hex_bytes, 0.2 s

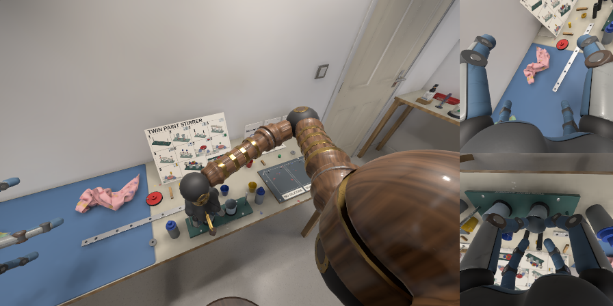R -96 672 379, 0 95 30, -93 -11 35, 53, tips 0 -35 179, 36 0 179, 0 37 179, -37 0 179. L -564 465 225, 15 54 83, 99 -12 -10, 195, tips 0 110 179, 110 0 179, 0 -110 179, -110 0 179. Base. Camera 774, 0 68 73, 100 0 0

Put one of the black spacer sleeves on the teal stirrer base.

6E79057537AF8FE816C6480081C8017E48008048007F2802804800802800800800800800800000800800800800800800800800800800800800800800800
